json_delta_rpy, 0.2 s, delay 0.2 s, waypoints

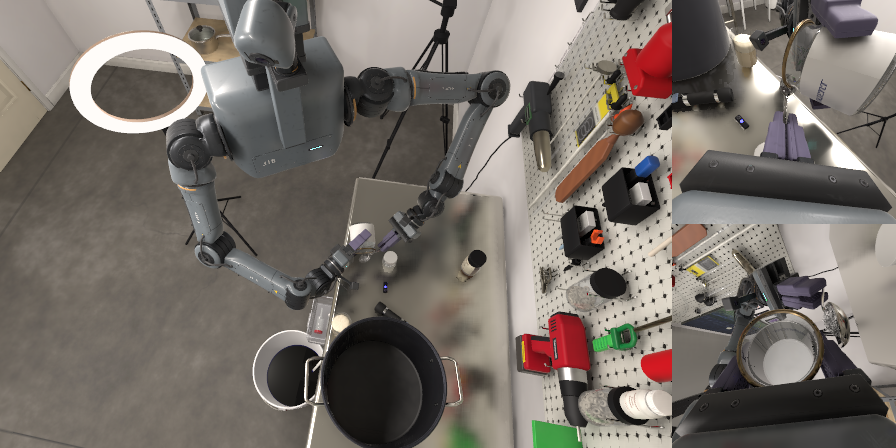R 273 148 188, -36 92 17, -21 10 -97, 80. L 303 205 138, 14 -76 -63, -98 -18 0, 6. Base. Camera 746 -121 1251, -46 16 -87, 36 93 -1

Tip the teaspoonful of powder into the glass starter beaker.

{"right": {"position": {"x": -6.2, "y": 2.3, "z": -1.6}, "rotation": {"roll": -2.8, "pitch": -8.0, "yaw": 0.1}, "grip": 0.75}, "left": {"position": {"x": 23.4, "y": 25.4, "z": -3.9}, "rotation": {"roll": 0.0, "pitch": 0.2, "yaw": -0.3}, "grip": 0.00}, "base": {"forward": -0.1, "left": 0.0, "turn_left": 0.0}}
